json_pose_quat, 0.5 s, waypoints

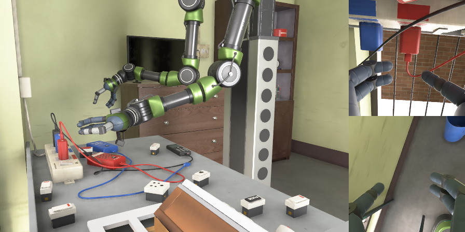R 505 -484 836, 43 -27 -86, -84 -47 -27, 78, tips 0 -48 145, 12 47 147, -12 47 147. L 701 228 833, 99 6 -15, -6 100 1, 43, tips 0 31 130, 12 -29 131, -12 -29 131. Base. Camera 782 1070 1003, -42 -90 -16, -91 42 0
{"right": {"position": [0.505, -0.484, 0.836], "rotation": [0.002, -0.816, 0.514, -0.264], "gripper": 0.078, "thumb": [0.000, -0.048, 0.145], "index": [0.012, 0.047, 0.147], "middle": [-0.012, 0.047, 0.147]}, "left": {"position": [0.701, 0.228, 0.833], "rotation": [0.651, -0.018, 0.759, 0.023], "gripper": 0.043, "thumb": [0.000, 0.031, 0.130], "index": [0.012, -0.029, 0.131], "middle": [-0.012, -0.029, 0.131]}, "base": [0.000, 0.000, 0.000]}

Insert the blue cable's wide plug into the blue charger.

{"right": {"middle": [-0.012, 0.047, 0.146]}, "left": {"position": [0.707, 0.198, 0.847], "rotation": [0.432, -0.022, 0.896, -0.099], "gripper": 0.049, "thumb": [0.000, 0.034, 0.131], "index": [0.012, -0.033, 0.132], "middle": [-0.012, -0.033, 0.132]}}
